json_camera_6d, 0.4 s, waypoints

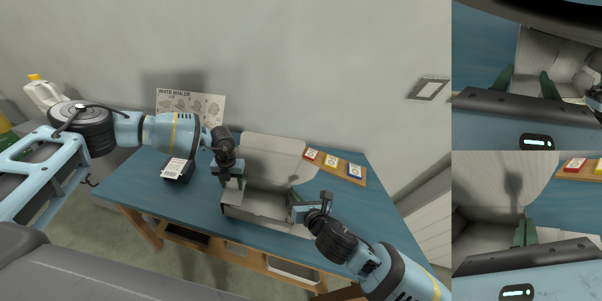R 260 170 573, -5 -27 96, 100 -3 4, 2. L 24 133 572, 18 78 60, 94 4 -33, 55. Base. Camera 564, 0 -76 -65
{"right": {"position": [0.260, 0.170, 0.573], "rotation": [-0.020, -0.961, -0.275, 0.998, -0.034, 0.045], "gripper": 0.002}, "left": {"position": [0.024, 0.133, 0.572], "rotation": [0.277, -0.624, 0.731, 0.944, 0.036, -0.327], "gripper": 0.055}, "base": [0.000, 0.000, 0.000]}

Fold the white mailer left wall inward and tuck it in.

{"right": {"position": [0.260, 0.179, 0.585], "rotation": [-0.026, -0.967, -0.252, 0.998, -0.038, 0.046], "gripper": 0.000}, "left": {"position": [0.036, 0.151, 0.591], "rotation": [0.268, -0.739, 0.618, 0.962, 0.175, -0.208], "gripper": 0.040}, "base": [0.000, 0.000, 0.000]}
